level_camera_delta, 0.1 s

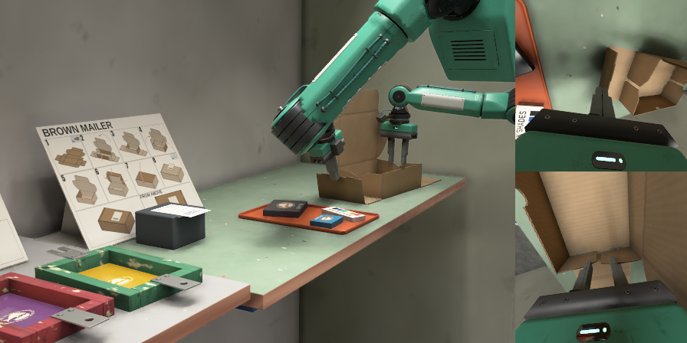R 456 335 2150, -1 100 2, -76 -2 64, 34. L 219 337 1871, 28 91 30, 58 -41 70, 0. Base. Camera 418, 0 17 99, 100 0 0

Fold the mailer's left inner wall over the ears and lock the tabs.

R503514497498500498501 L517503521513496500518 B500500500
